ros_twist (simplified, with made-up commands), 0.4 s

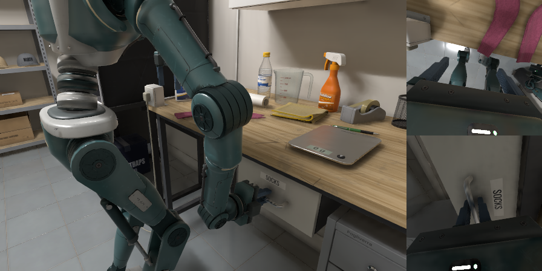R 330 -380 652, 98 0 -21, 20 -1 98, 18. L 292 80 926, 1 -1 -100, 1 -100 1, 110. Base. Camera -185 -761 1105, 56 74 -38, 79 -61 -3

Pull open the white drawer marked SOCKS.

right_twist: {linear: {x: 0.000, y: -0.003, z: 0.005}, angular: {x: 0.00, y: 0.00, z: 0.00}}
right_gripper: {position: 0.000}
left_twist: {linear: {x: 0.000, y: 0.000, z: 0.000}, angular: {x: 0.00, y: 0.00, z: 0.00}}
left_gripper: {position: 0.110}
cmd_vel: {linear: {x: 0.001, y: 0.001}, angular: {z: 0.000}}
